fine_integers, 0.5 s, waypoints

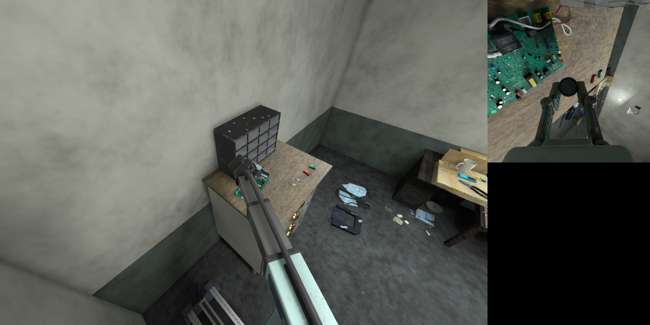R 587 608 97, 70 -13 -71, 71 2 70, 28. Camera 16 226 809, 54 50 -68, 68 -73 0
58693,60792,9712,17541,16921,5922,2850

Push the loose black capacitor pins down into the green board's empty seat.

51171,64564,11406,25056,7320,7351,0
